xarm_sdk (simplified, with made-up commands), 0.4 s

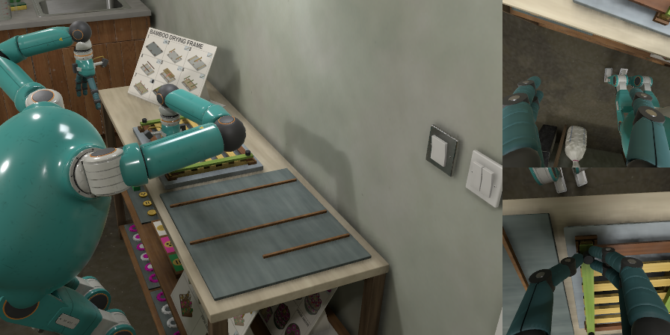R 398 18 72, 1 4 -100, 22 97 4, 7, tips 0 -12 145, 12 12 146, -12 13 146. L 291 404 190, 0 0 -100, 0 -100 0, 126, tips 0 75 145, 12 -74 147, -12 -74 147. Base. Camera -344 -1458 958, 51 71 -48, 82 -58 0
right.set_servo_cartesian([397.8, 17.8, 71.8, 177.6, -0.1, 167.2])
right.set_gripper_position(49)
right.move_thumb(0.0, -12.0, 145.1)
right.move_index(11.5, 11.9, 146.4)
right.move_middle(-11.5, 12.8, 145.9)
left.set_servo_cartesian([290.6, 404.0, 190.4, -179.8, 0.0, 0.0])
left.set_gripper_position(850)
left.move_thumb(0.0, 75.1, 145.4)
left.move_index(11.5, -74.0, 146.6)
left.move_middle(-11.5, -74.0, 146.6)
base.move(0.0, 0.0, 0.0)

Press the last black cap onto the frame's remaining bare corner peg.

right.set_servo_cartesian([397.8, 17.8, 66.3, 177.6, -0.1, 167.2])
right.set_gripper_position(0)
right.move_thumb(0.0, 3.0, 138.1)
right.move_index(11.5, -0.2, 141.4)
right.move_middle(-11.5, 0.7, 140.9)
base.move(0.0, 0.2, 0.0)
